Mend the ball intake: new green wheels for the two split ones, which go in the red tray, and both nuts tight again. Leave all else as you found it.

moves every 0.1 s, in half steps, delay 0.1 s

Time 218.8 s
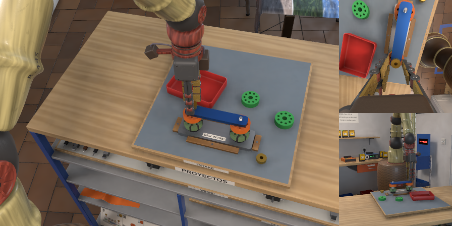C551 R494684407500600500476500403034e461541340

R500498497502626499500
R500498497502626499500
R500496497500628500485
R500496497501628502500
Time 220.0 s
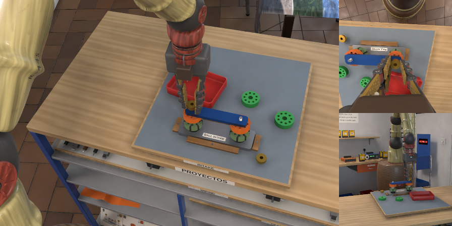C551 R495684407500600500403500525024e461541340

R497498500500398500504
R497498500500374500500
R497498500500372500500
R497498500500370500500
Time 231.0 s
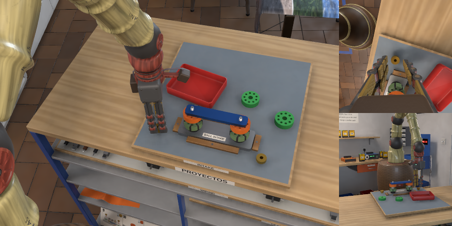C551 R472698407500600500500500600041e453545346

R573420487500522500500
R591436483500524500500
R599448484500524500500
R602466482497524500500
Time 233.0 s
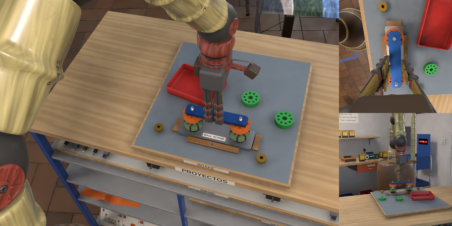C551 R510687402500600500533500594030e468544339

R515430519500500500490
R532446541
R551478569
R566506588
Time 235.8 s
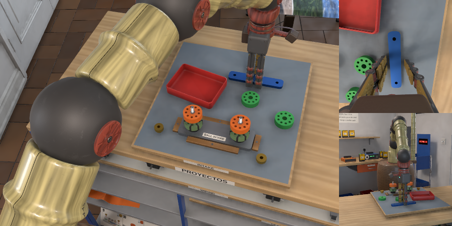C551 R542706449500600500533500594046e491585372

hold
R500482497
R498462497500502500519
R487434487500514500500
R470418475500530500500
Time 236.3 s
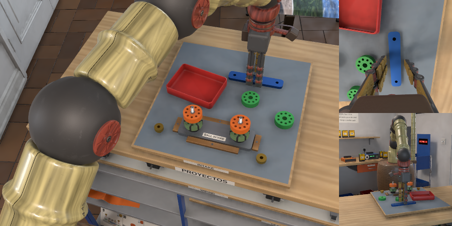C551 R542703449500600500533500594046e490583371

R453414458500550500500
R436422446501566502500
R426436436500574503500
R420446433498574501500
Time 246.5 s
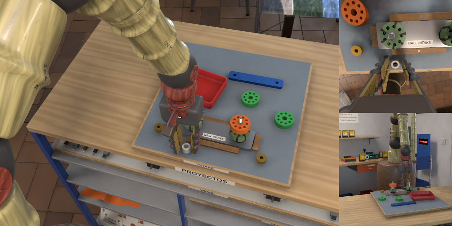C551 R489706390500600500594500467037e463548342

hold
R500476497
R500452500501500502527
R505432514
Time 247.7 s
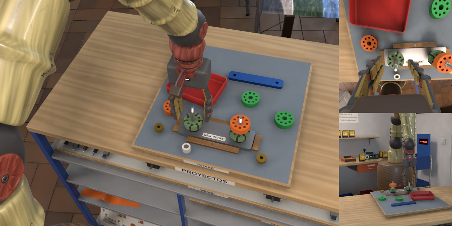C551 R495694408500600500594500467065e463547345

R501518494502500499475
R502508499
R500504497
hold
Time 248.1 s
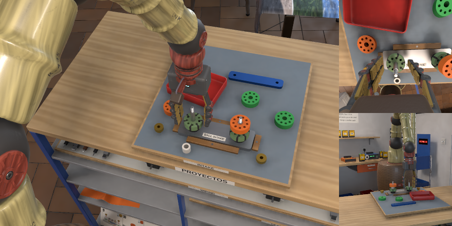C551 R494699407500600500594500467065e464549347

hold
hold
hold
hold
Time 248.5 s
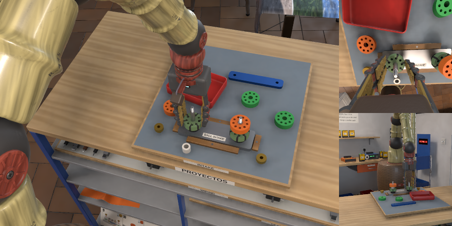C551 R495699407500600500594500467049e464549347

hold
R499484498
R499470498500500500490
R500454497
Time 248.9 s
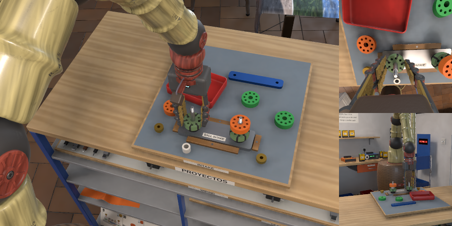C551 R495699407500600500594500467048e464549347

R500450497
R500456497
R502468499
hold
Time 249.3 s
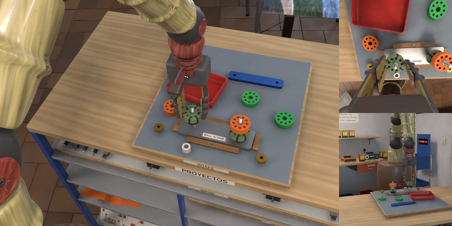C551 R495690407500600500594500467048e462545343

R502492499
hold
R500496497
hold
R500504497
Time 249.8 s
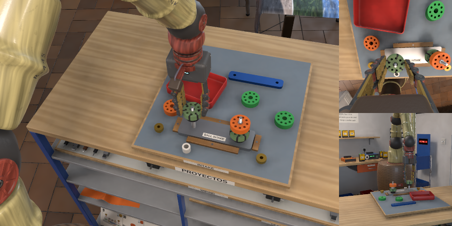C551 R495688407500600500594500467048e462544342

R500522497
R500538497
R500542497
R500532497499500498500
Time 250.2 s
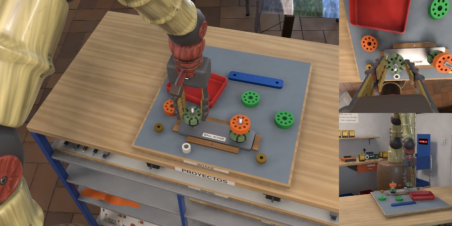C551 R495694407500600500594500467048e463546344

R498516497497500492500
R497502500496500488500
R497494500497500487500
R499494498497500490500
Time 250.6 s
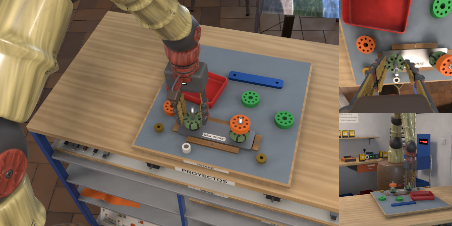C551 R494698407506600498594494467047e463548347

R499494498
hold
R499496498500500497500
hold
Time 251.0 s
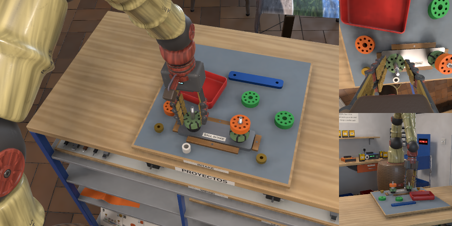C551 R494698407509600497594491467048e461548348

hold
R499496498499500498500
R499496498499500496500
R499496498499500496500
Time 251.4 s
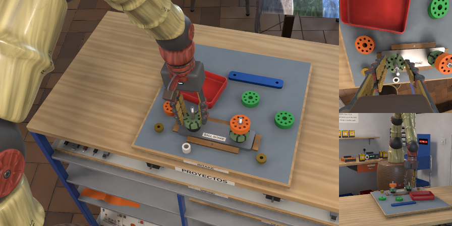C551 R494698407509600497594490467048e461548347

hold
R499496498501500504500
R502496499503500510500
R503498498505500514500
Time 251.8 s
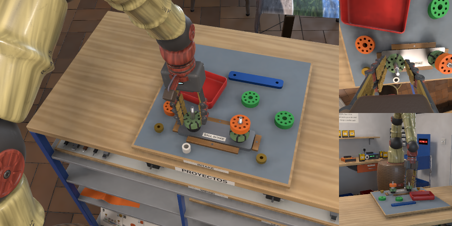C551 R494697407508600497594492467048e461548347

R502494496505500514500
R500476497
R500458497
R500452497
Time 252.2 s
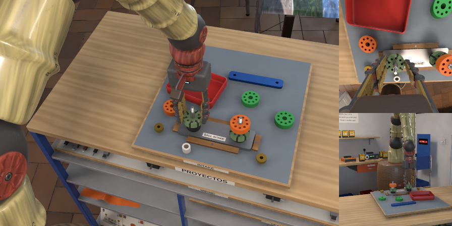C551 R495695407500600500594500467048e464548346

R499458496
R500474497
hold
hold
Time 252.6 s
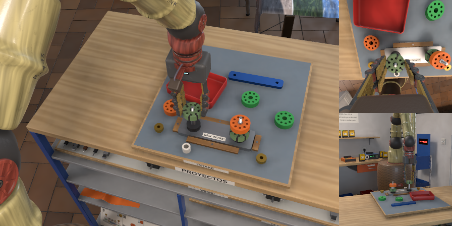C551 R495688407500600500594500467048e462544342

hold
hold
R500484497
R500470497
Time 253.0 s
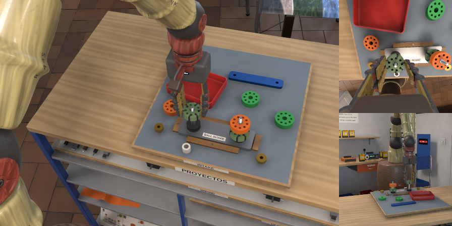C551 R495689407500600500594500467048e462544342

R500450497501500502500
R500442503501498502500
R498448524500482500500
R498468550500460500500
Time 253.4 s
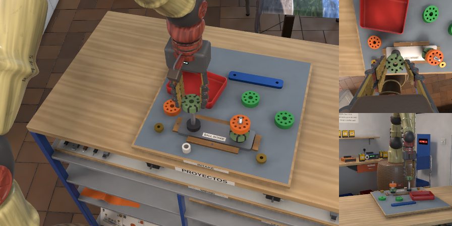C551 R494679408500600501595500468048e460540338

R496500584500434500500
R495528608500414500500
R492548615500404500500
R491554610502404499500
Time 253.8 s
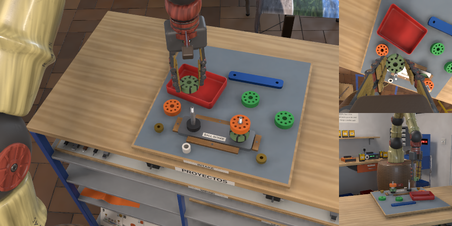C551 R493681426500600499599501517048e461545348

R492552595504404499500
R493546576504406499500
R496538551503422500500
R498528530503442500500
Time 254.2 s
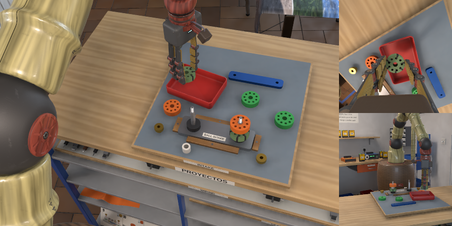C551 R491692445500600499567501574048e463559364

R500514510503468500500
R500502500
hold
hold
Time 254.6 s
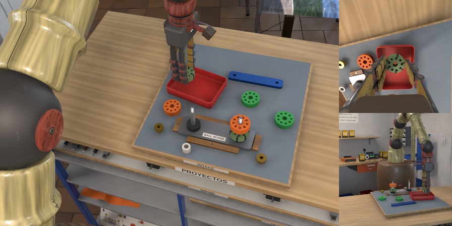C551 R491695448500600500551500586048e463563368

R502518499500500500500
R501536502500498500500
R502546499
R502536499502498499510
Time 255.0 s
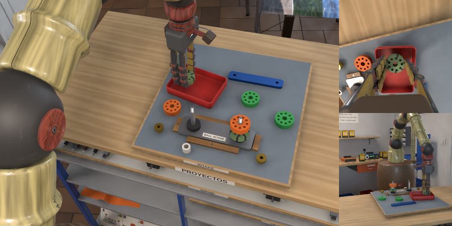C551 R491700448500600499550501586048e464565369

R501520494
R499506496
hold
hold
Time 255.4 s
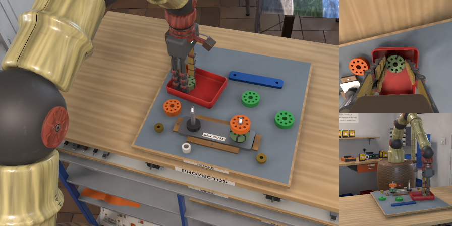C551 R491704448500600500550500587054e464568371

hold
hold
hold
R500468497
R504440495500504500508
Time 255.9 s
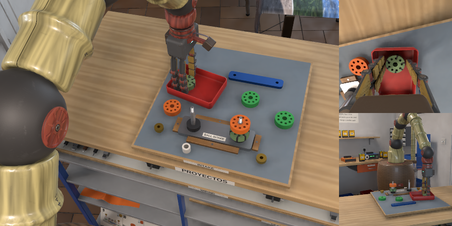C551 R491705448500600500550500587058e464568371

R521430489501516502500
R544446476501532502500
R574470465500552500500
R594488458500568500500
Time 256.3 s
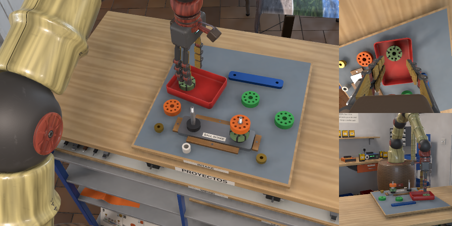C551 R497693445500600501562499578058e465562366

R600504453498578501500
R600508453498578501500
R597514453500578500500
R594516455502578499500
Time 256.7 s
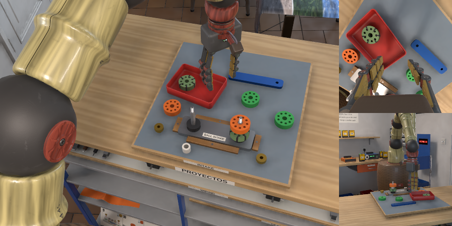C551 R517694437499600500594501535066e475563363

R579520459499578498500
R564520468499574498500
R544518479499562498500
R527512486502546499500
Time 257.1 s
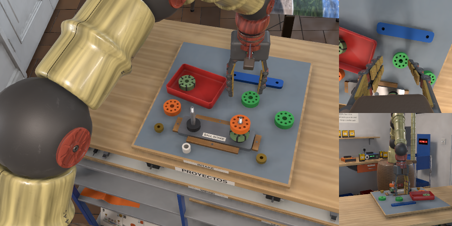C551 R533699430500600500598500482066e484567360

R510506493500524500500
hold
R499496498
R499496498500500497500
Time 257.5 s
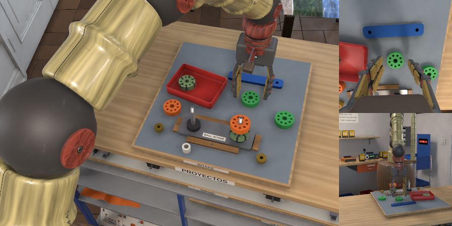C551 R536700429499600500594501467066e487568360

hold
R499496498500500500500
hold
R499498498
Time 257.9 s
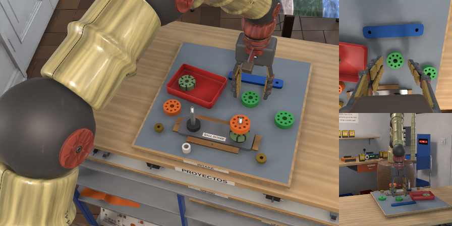C551 R536700429500600500594500467066e486568360

hold
hold
hold
R496496498
hold
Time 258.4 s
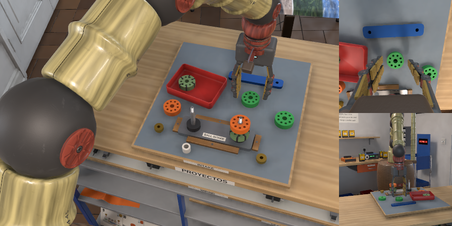C551 R535700429500600500594500467066e486568360

hold
hold
R500510500
R500522500
R499528498
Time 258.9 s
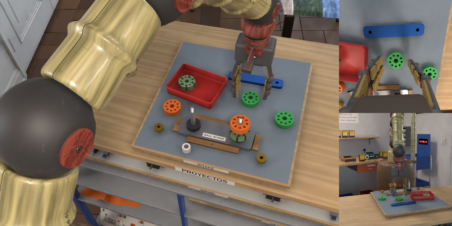C551 R535701429500600500594500467066e486569360

R499522498502500499476
R499512498
hold
R499496498500500500500
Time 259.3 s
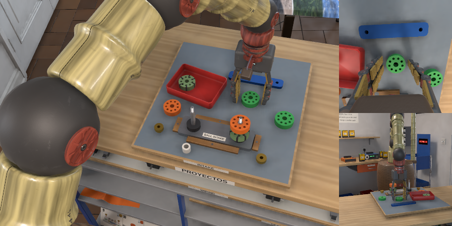C551 R535706429500600500594500467066e487571362

hold
hold
hold
hold
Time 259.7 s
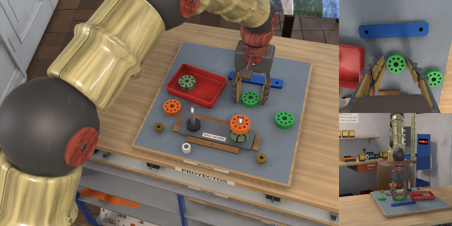C551 R535706429500600500594500467056e487572362

hold
hold
R499496498500500500492
R499490498
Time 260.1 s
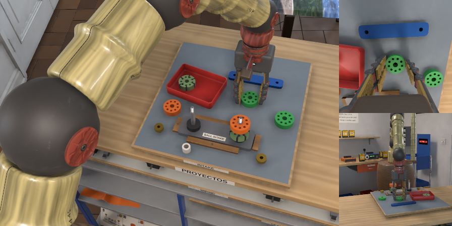C551 R535706429500600500594500467048e487572362

R499480498
R490458493
R471436482
R447424470
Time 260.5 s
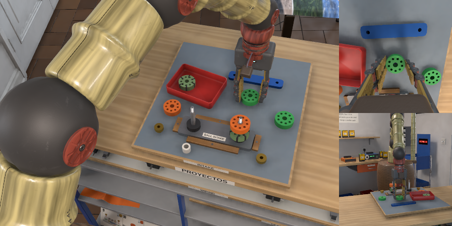C551 R535703429500600500594500467048e486569361

R427424461
R416432456
R409440454
R408450452
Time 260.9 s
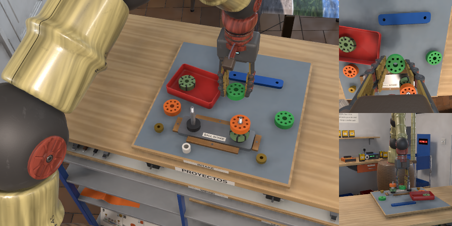C551 R522689422501600501594499467048e476554352

R407454451
R412464452
R421474457
R440490468
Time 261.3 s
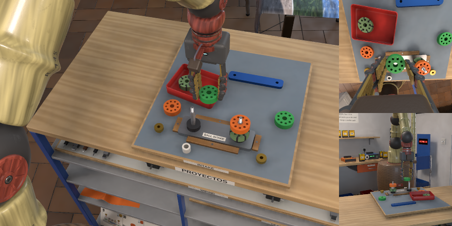C551 R504680412501600501594499467048e464543341

R460504478
R480508487
R494504495
hold
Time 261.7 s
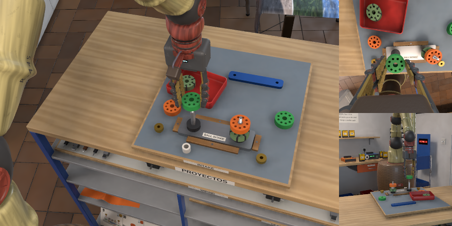C551 R494680407500600500594500467048e460540338

hold
hold
hold
hold
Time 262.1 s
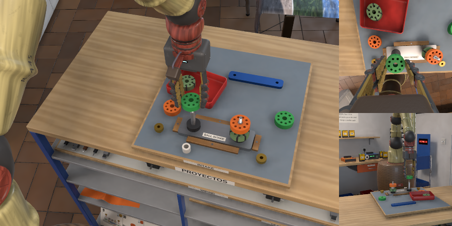C551 R494680407500600500594500467048e460540338

R503498498
hold
R502496496
hold
R500496497
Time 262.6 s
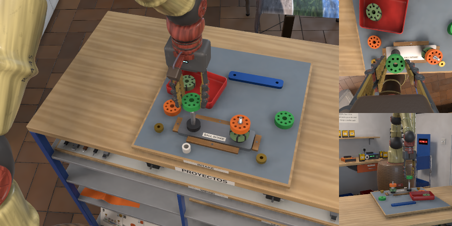C551 R495680407500600500594500467048e460540338

R500500497
R502514499
R500530497
R500538497
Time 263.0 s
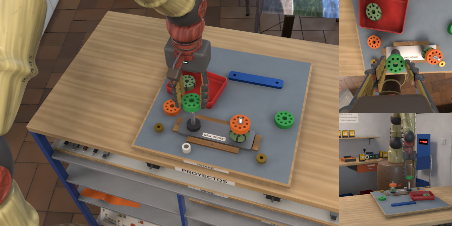C551 R495681407500600500594500467048e460541338

R500534497
R500518497
hold
hold
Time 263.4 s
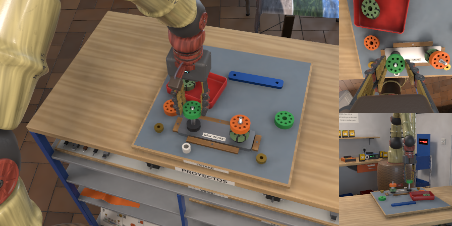C551 R495688407500600500594500467048e462544342

hold
R500510497
R502526499
R500540497
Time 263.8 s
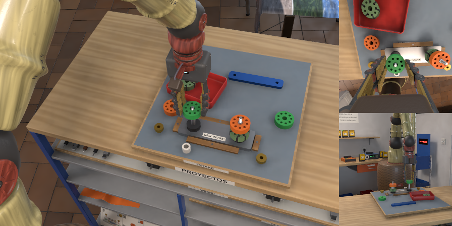C551 R495689407500600500594500467048e462544342

R500544497
R500538497
R500528497500500500517
R500512497
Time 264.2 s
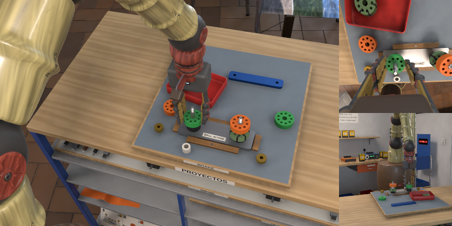C551 R495698407500600500594500467048e464549346

R500504497
hold
hold
hold
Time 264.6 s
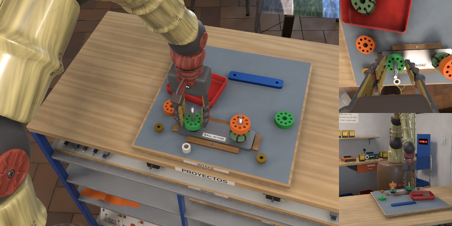C551 R495700407500600500594500467052e465550348

hold
hold
hold
R500476497
R498456494500500500473
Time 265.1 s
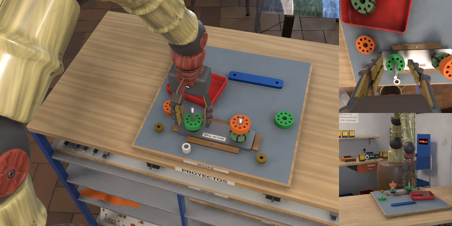C551 R495700407500600500594500467065e465550348

R494448482
R489462463
R483486442
R478510431
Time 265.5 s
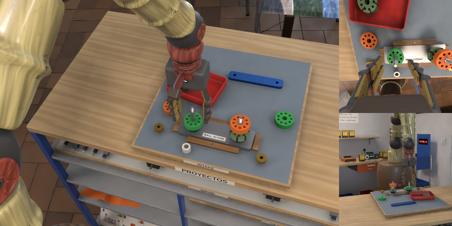C551 R494692404500600500594500467065e462544342

R478528436
R483534452500500500500
R491532472
R497524487
